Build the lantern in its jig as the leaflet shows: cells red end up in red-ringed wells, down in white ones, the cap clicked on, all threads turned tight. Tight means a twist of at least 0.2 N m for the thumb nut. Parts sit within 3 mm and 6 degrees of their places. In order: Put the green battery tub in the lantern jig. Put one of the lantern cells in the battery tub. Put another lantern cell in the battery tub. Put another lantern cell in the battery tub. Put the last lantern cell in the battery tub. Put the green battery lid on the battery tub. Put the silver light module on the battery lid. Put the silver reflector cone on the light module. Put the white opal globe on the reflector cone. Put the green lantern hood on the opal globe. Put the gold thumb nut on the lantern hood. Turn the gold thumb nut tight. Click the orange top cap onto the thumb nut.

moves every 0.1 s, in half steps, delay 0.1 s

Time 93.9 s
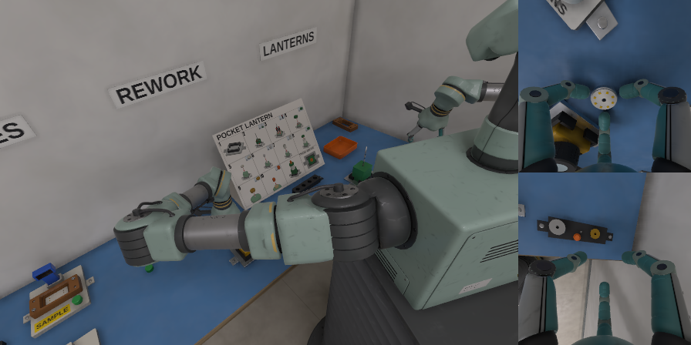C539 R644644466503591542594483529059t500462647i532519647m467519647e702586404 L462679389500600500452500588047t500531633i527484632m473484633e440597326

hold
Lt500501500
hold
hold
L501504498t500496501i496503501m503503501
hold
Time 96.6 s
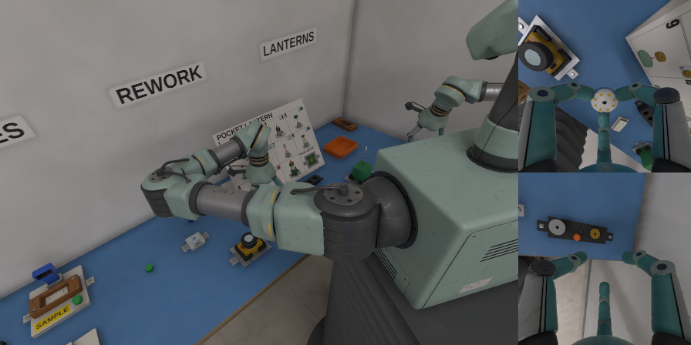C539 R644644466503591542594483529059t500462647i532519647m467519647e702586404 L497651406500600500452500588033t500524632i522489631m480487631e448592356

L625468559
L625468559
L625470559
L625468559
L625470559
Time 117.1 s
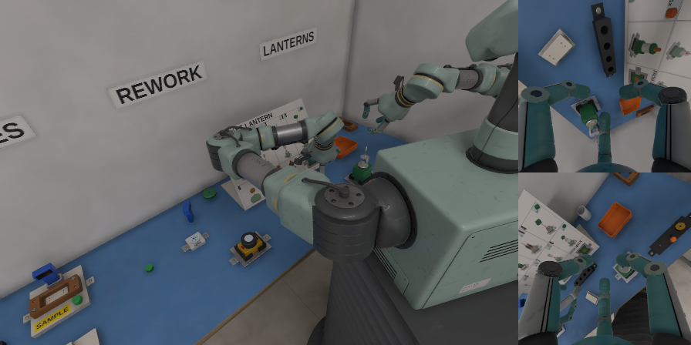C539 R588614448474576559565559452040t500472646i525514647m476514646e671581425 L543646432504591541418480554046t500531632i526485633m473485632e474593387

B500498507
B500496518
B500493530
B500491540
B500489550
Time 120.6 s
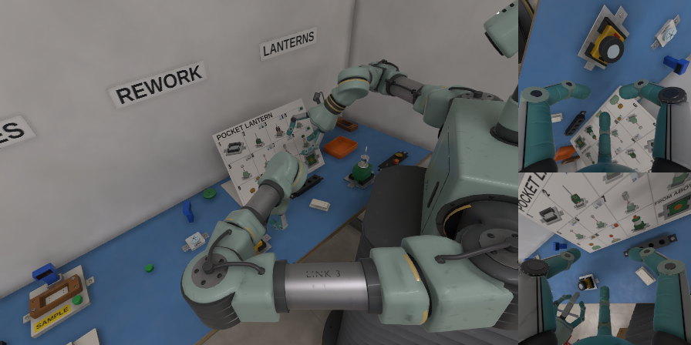C539 R528618434445581519576558470079t500452646i542524647m459524646e599587476 L493646378472591530406480474046t500531632i526485633m473485632e481593296

R557512548479542497500
R556512551479544499500
R554512552481546498500
R553512554484546499500
R549510556486546498500
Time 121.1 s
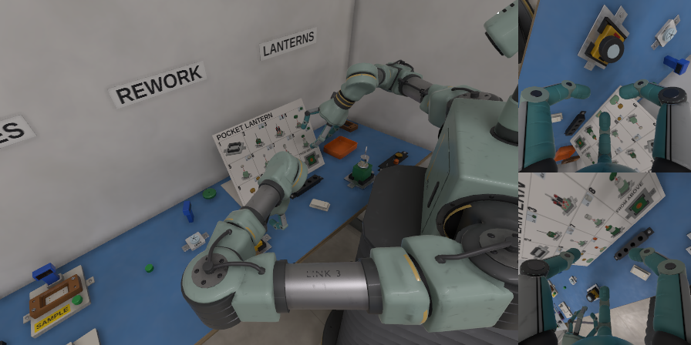C539 R540621445452585522562550439079t500452646i542524647m459524646e615590479 L493646378472591530406480474046t500531632i526485633m473485632e481593296

R547510560487548500500
R546512562488548499500
R543512566489548501500
R542512569489548501500
R540510569490548503500
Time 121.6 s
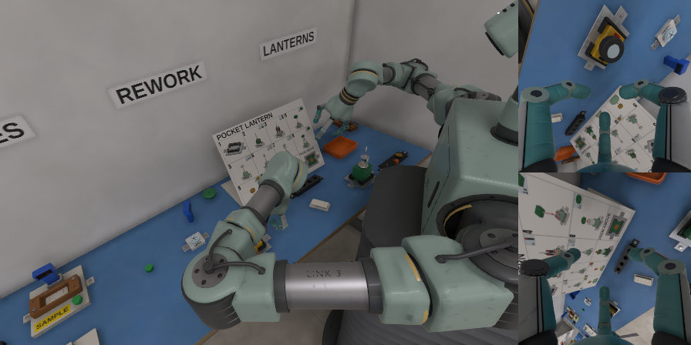C539 R550624458461588528537543418079t500452646i542524647m459524646e628590479 L493646378472591530406480474046t500531632i526485633m473485632e481593296

R539510572488548503500
R536510574487546504500
R533512577485546505500
R531512578481544507500
R529512579479544508500
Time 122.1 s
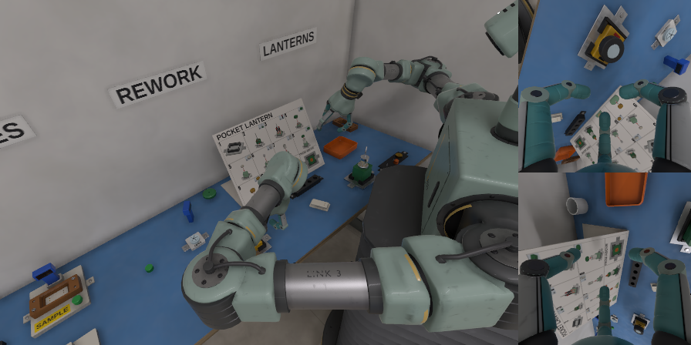C539 R558627474469590531506535406079t500452646i542524647m459524646e641589477 L493646378472591530406480474046t500531632i526485633m473485632e481593296

R527508583478542509500
R525508584476540510500
R520508583474538510500
R516510583471538509500
R511512586471538509500
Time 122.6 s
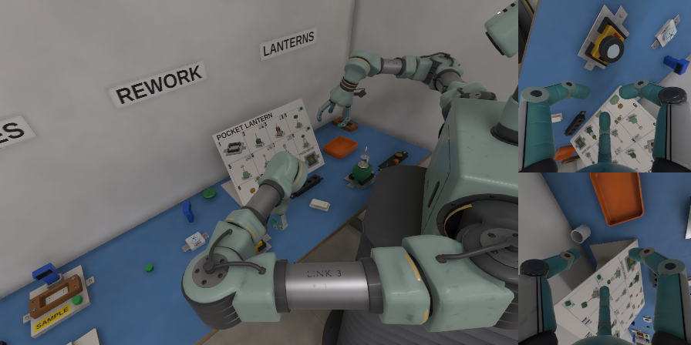C539 R563630492471593524476517404079t500452646i542524647m459524646e649587475 L493646378472591530406480474046t500531632i526485633m473485632e481593296

R502520590470538508500
R486530596470536508500
R463544593474530506500
R437556586482524504500
R415566572490514503500
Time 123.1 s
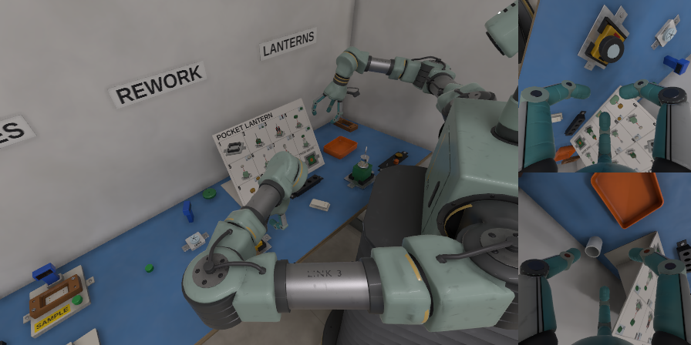C539 R561637511471595510452495413079t500452646i542524647m459524646e644591476 L493646378472591530406479474046t500531632i526485633m473485632e481593296

R406572559
R419572539
R442566526
R468548511
R487526504
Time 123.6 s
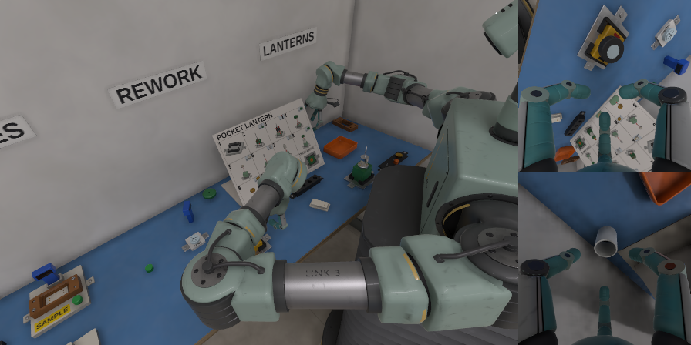C539 R545652522470595508448491415079t500452646i542524647m459524646e622600478 L493646378472591530406480474046t500531632i526485633m473485632e481593296

hold
hold
hold
hold
hold
R500496496
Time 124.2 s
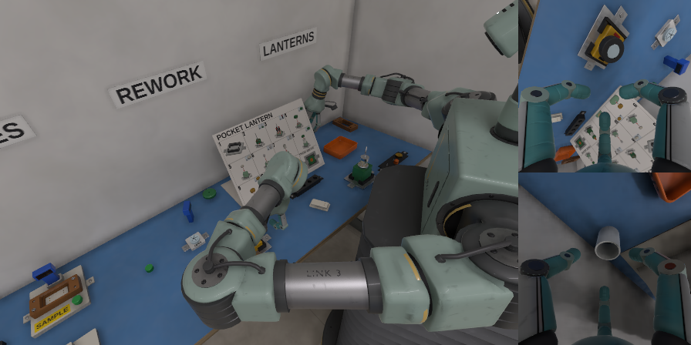C539 R544654523470595509448492415079t500452646i542524647m459524646e620602477 L493646378472591530406480474046t500531632i526485633m473485632e481593296

R499496494
R499496494
hold
R500496496
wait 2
R500516496t500505500i496498500m504498500
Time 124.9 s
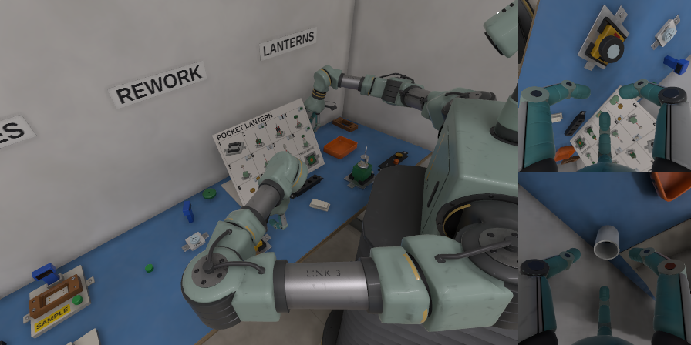C539 R543654523470595509448492415079t500452646i542524647m459524646e620602477 L493646378472591530406480474046t500531632i526485633m473485632e481593296

R500534496
R500550496t500505500i496498500m504498500
R501552497t500504500i496498500m504498500
R501548497i496498500
R501542497t500507499i491495499m509495499
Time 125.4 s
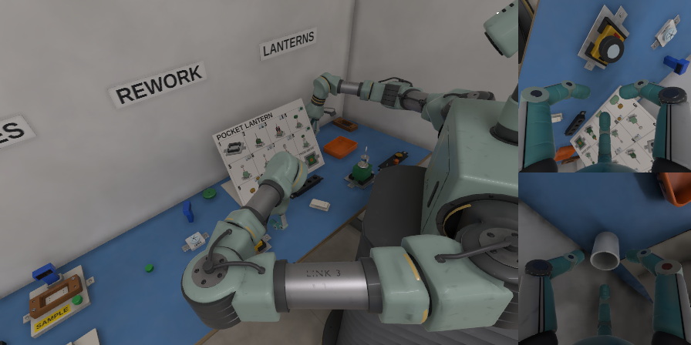C539 R543663522470595509448492415068t500458647i537521647m463521646e619606477 L493646378472591530406480474046t500531632i526485633m473485632e481593296

R500530496t500502500i497499500m502499500
R500522496t500499500i501500500
hold
Ri502501500
Rm499501500
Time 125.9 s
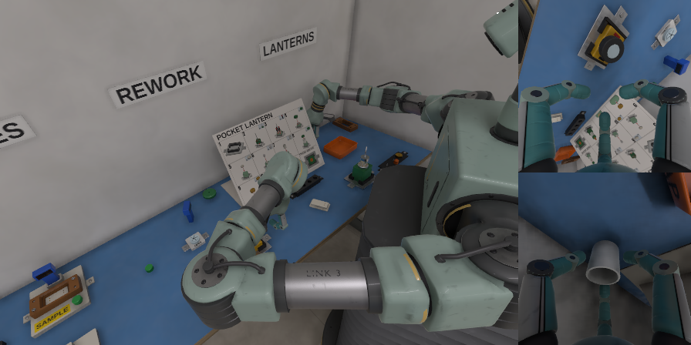C539 R543669522470595509448492415063t500460646i535520646m466520646e618609476 L493646378472591530406480474046t500531632i526485633m473485632e481593296

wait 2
Rt500504500i496498500m504498500
hold
Rt500504500i496498500
Rt500504500i496498500m504498500
Rt500504500i496498500m504497500
Rt500504500i496498500
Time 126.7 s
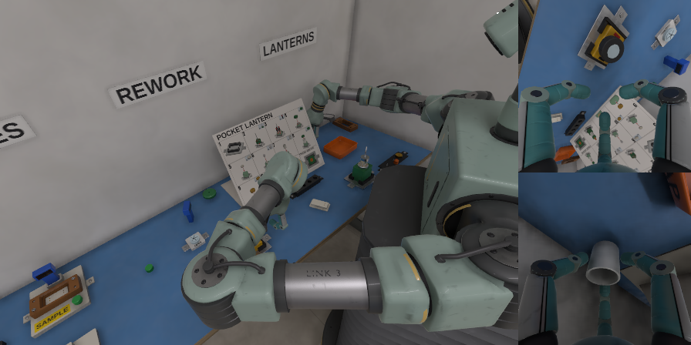C539 R543669522470595509448492415053t500465646i530517646m470518646e618609476 L493646378472591530406480474046t500531632i526485633m473485632e481593296

Rt500504500i496498500m504498500
Rt500504500i496498500m504498500
Rt500499500i496497500m499500500
Rt500504499i495497498m505497498
Rt500509497i489493495m512493495
R501498497t500514495i485491493m517490493
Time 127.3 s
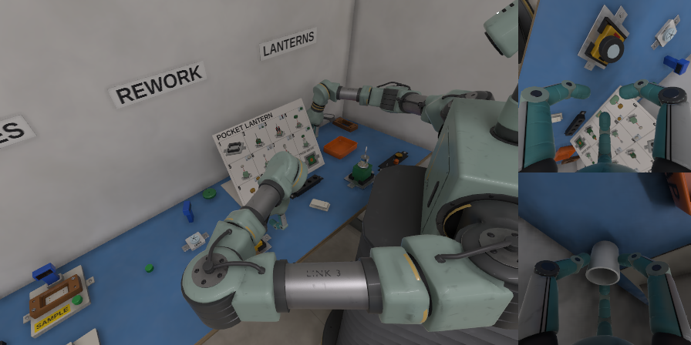C539 R543669522470595509448492415047t500468647i526515647m473515646e618609476 L493646378472591530406480474046t500531632i526485633m473485632e481593296

Rm516491494
R501498497502498499500
hold
Rm514491495
R501498497500500500500
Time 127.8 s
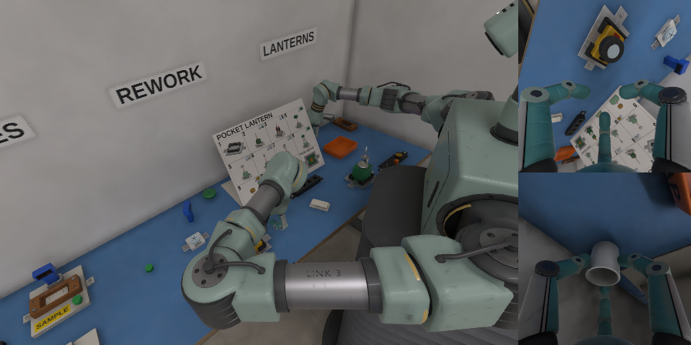C539 R543669522471595509448492415043t500469646i525515646m475515646e618609476 L493646378472591530406480474046t500531632i526485633m473485632e481593296

hold
hold
R505474496
R510448493
R528418484
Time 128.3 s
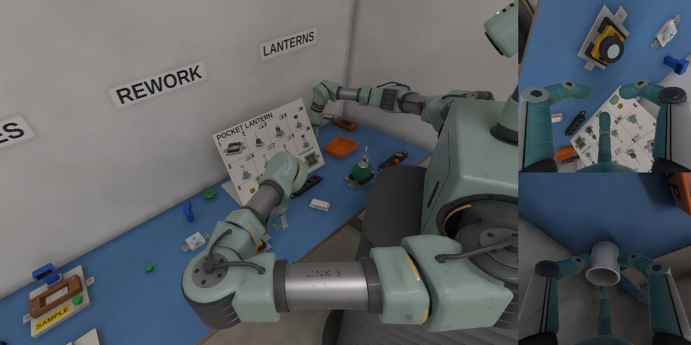C539 R543669522471595509448492415043t500469646i525515646m475515646e618609476 L493646378472591530406480474046t500531632i526485633m473485632e481593296

R548402470
R573402458
R588408448i486490494
R593416439
R585416432498502501500
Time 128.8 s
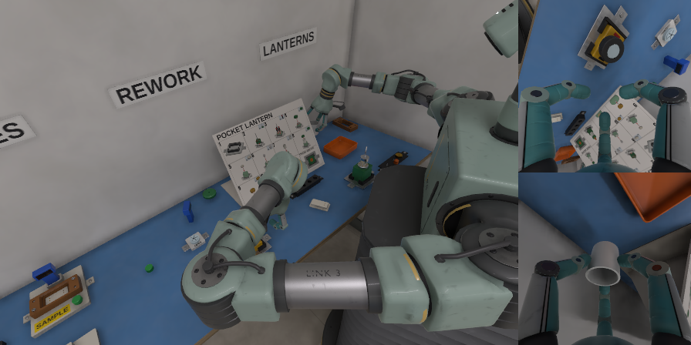C539 R553651517471595510448493415043t500469646i525515646m475515646e633599477 L493646378472591530406480474046t500531632i526485633m473485632e481593296

R556416418496508500500
R523418405494514501500
R479430397492518502500
R448440396492522502500
R424450399492522502500
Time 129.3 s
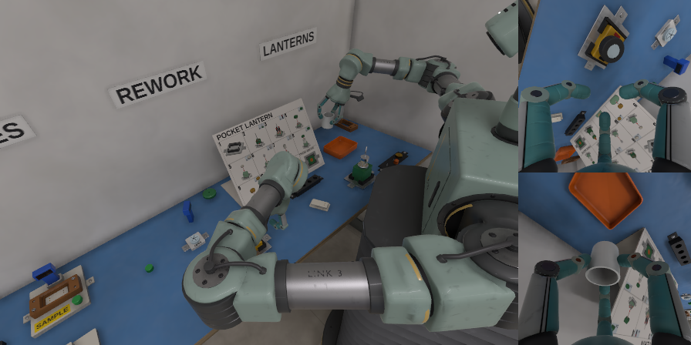C539 R563634500471595510443491418043t500469646i525515646m475514646e647590476 L493646378472591530406480473046t500531632i526485633m473485632e481593296

R414454401492524502500e403522516
R411456403492524502500e391518513
R410456401492524502500e384510509
R413458402493522503500
R415460408493522503500
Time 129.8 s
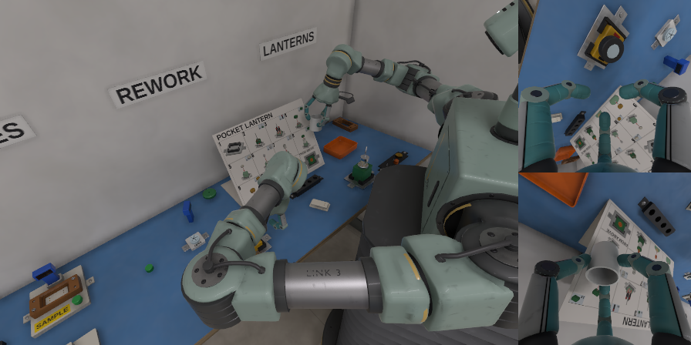C539 R545625480471595509430485430043t500469646i525515646m475514646e629593479 L493646378472591530406480474046t500531632i526485633m473485632e481593296

R428464419495518503500
R444470436494514501500
R467480460496508502500
R486490480498504501500
hold
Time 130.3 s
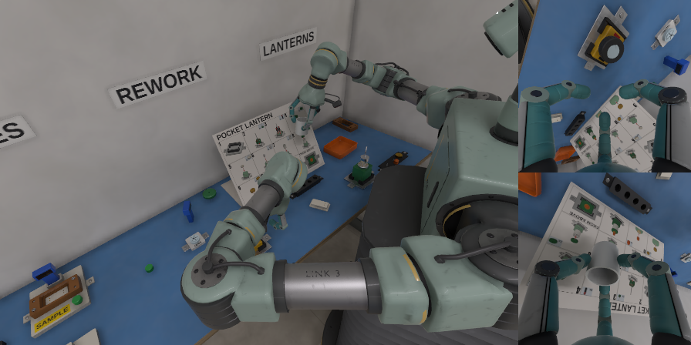C539 R531619465471595509422482440043t500469646i525515646m475514646e609593478 L493646378472591530406480474046t500531632i526485633m473485632e481593296

hold
hold
hold
B500500498
R501496497i486490494m513490494 B500502491
B500505480
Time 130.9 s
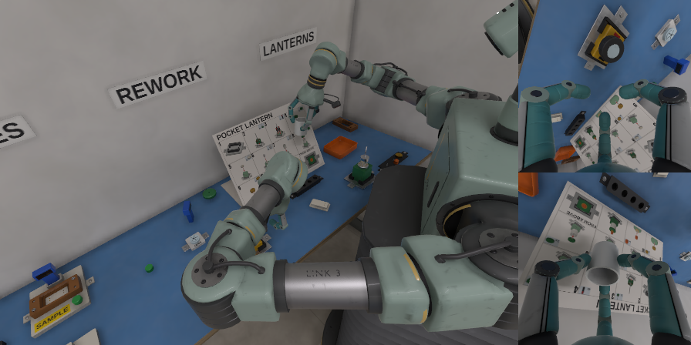C539 R531619464471595509422481441043t500469646i525515646m475514646e609593478 L493646378472591530406480474046t500531632i526485633m473485632e481593297

B500507468
B500509458
B501511449
B501513441
B501514433
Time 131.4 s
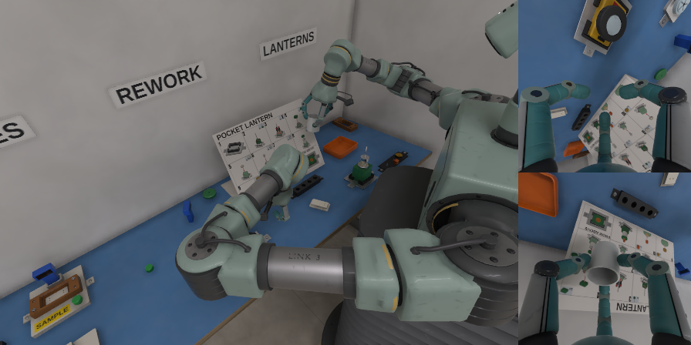C539 R545619469472595512415481451043t500469646i525514646m475514646e624593473 L497646389476591534403480485046t500531632i526485633m473485632e475593309

B501516427
B501517423
B501517420
B501517418
B501518418
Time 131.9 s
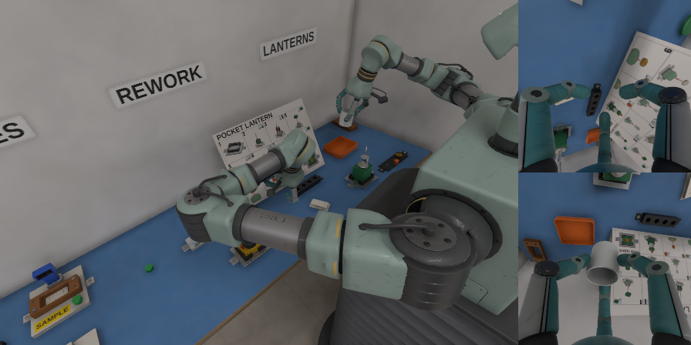C539 R578619474476595519405481475043t500469646i525514646m475514646e655593457 L511646409485591539403480512046t500531632i526485633m473485632e468593338

B501518419
B501517422
B501516427
B501514433
B501513441
